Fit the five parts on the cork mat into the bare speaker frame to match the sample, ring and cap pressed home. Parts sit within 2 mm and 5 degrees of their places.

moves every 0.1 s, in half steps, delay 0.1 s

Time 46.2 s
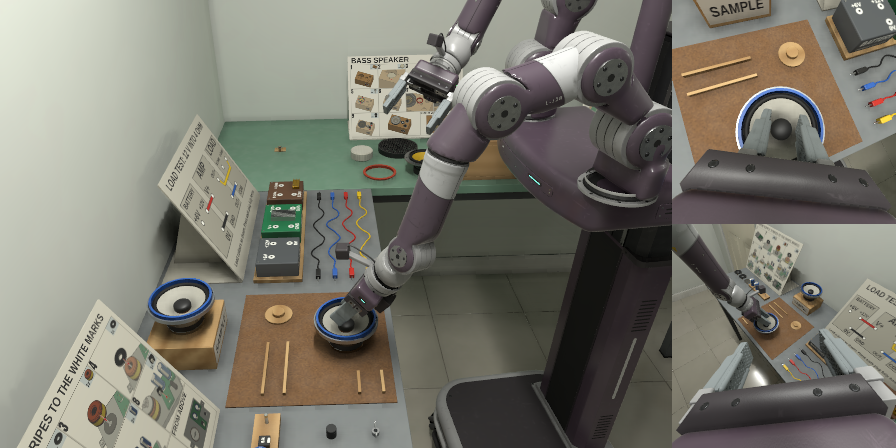C532 R536604517443555439420477555094e605513554 L499678454448580528547500588032e557569444

L503496501
hold
L503500501500500500476
L503506501
L503512501500500500495
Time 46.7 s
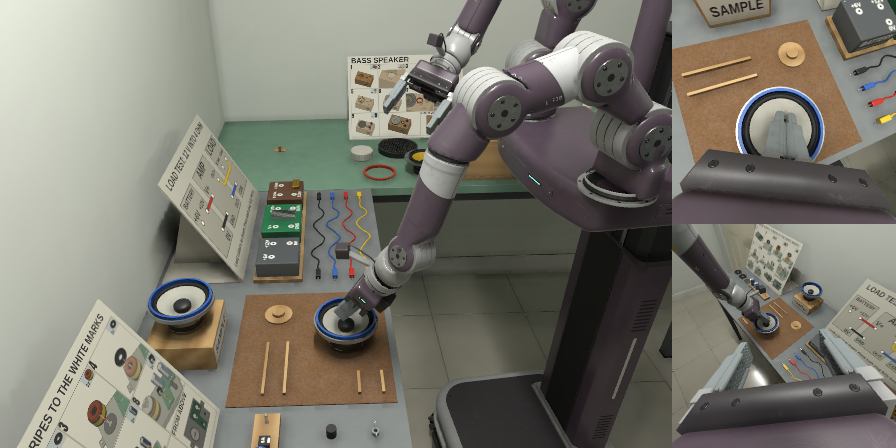C532 R537604517443555439420477555094e605513554 L499678454448581528547500588004e557569444

L501512502
L500508500
L503508501
L503510501
hold
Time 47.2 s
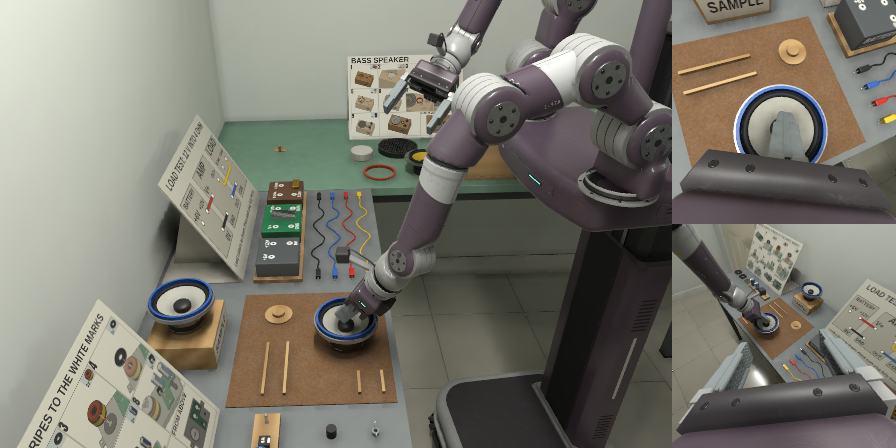C532 R537604517443555439420477555094e605513554 L499680454447580528547500588000e557571444

hold
hold
L503484501
L503458501
L505436502
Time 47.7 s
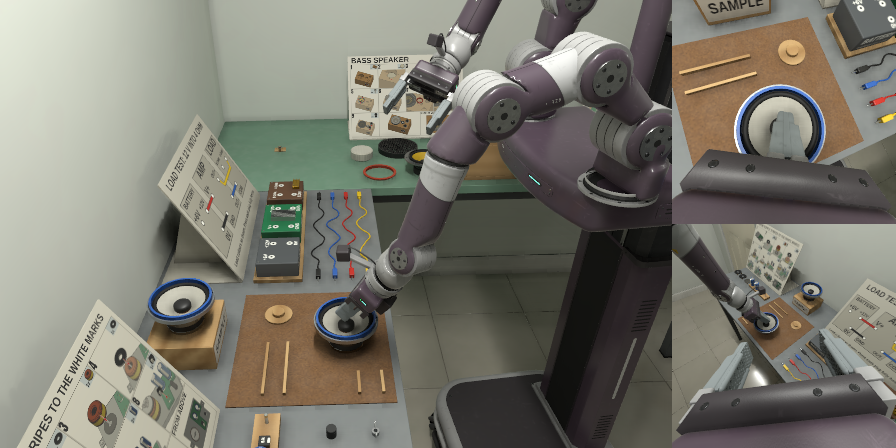C532 R536604517443555439420477555094e605513554 L499678454448580528547500588000e557570444

L515430503500500500519
L523434503
L524440502500500500535
L522446502
L520452503500502500524
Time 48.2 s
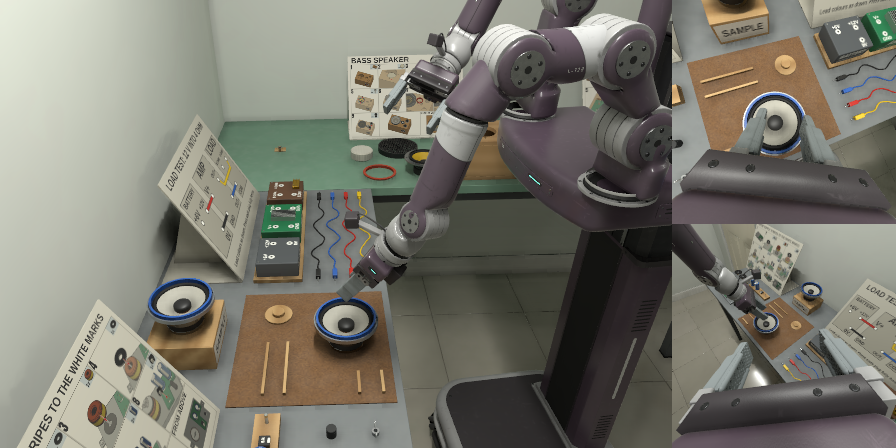C532 R537604517443555439420477555094e605513554 L504661455447580528547500588048e563554446

L515466503
L510480501502500499508
L507488501
hold
hold
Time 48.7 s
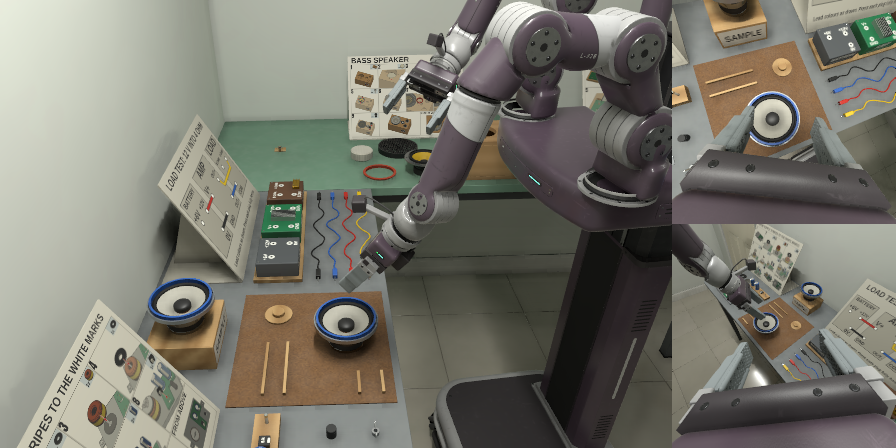C532 R536604517443555439420477555094e605513554 L506654455448580528547500588080e567546446

hold
hold
hold
hold
hold
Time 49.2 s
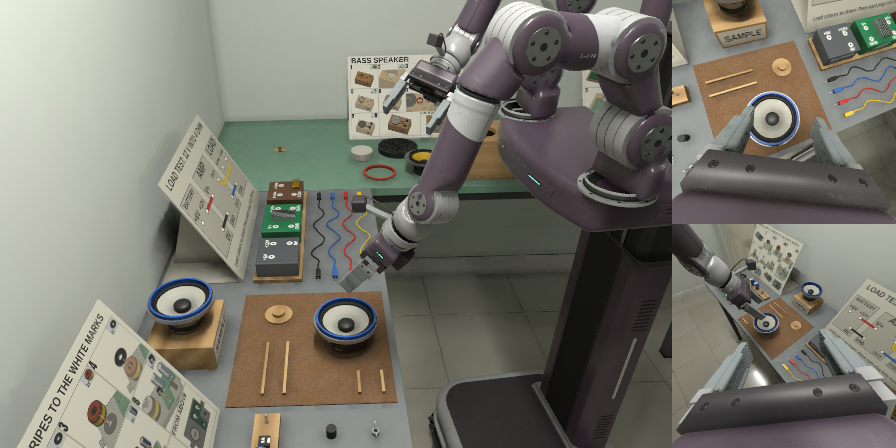C532 R536604517443555439420477555094e605513554 L506654455448580528547500588080e567546446

hold
hold
hold
hold
hold
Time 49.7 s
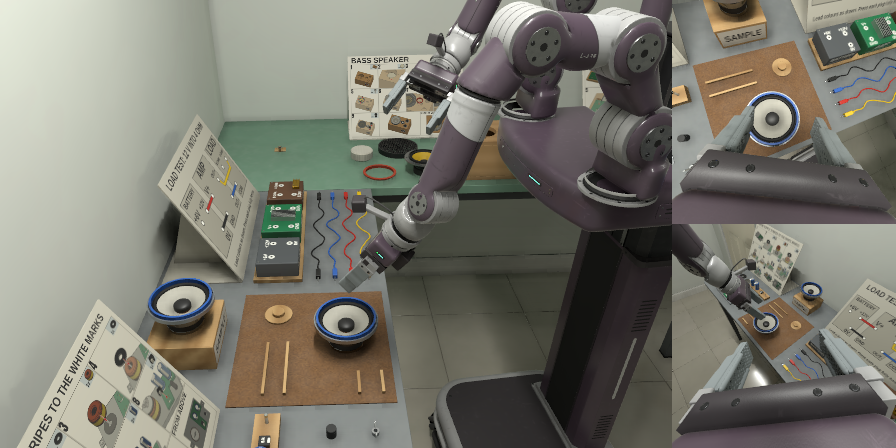C532 R536604517443555439420477555094e605513554 L506654455448580528547500588080e567546446

done
